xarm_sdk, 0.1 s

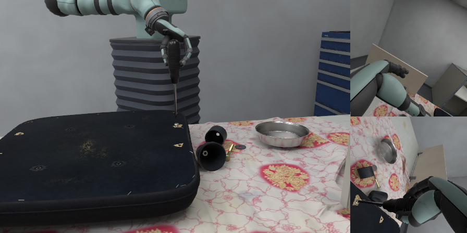R 458 -448 252, 22 -43 -88, 88 47 -1, 26, tips 13 20 104, 18 58 105, 3 59 105. L 576 72 577, -13 -95 -30, -99 12 2, 81, tips 13 10 103, 18 -89 104, 3 -89 105. Camera 983 -1083 354, -61 73 -29, 77 63 -4
right.set_servo_cartesian([458.5, -448.2, 252.3, -179.6, 28.9, 118.3])
right.set_gripper_position(273)
right.move_thumb(12.9, 20.1, 103.9)
right.move_index(18.1, 57.8, 104.7)
right.move_middle(3.2, 59.3, 105.0)
left.set_servo_cartesian([575.5, 71.7, 576.9, 175.3, -72.7, -92.6])
left.set_gripper_position(850)
left.move_thumb(12.7, 10.3, 103.3)
left.move_index(17.8, -89.0, 104.3)
left.move_middle(3.4, -89.5, 105.3)

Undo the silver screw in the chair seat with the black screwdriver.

right.set_servo_cartesian([462.5, -448.2, 253.6, -179.8, 29.2, 91.2])
right.set_gripper_position(115)
right.move_thumb(16.1, 44.3, 95.8)
right.move_index(17.1, 41.1, 98.9)
right.move_middle(3.8, 51.7, 102.8)
left.set_servo_cartesian([575.1, 71.9, 576.7, 175.2, -72.7, -92.5])
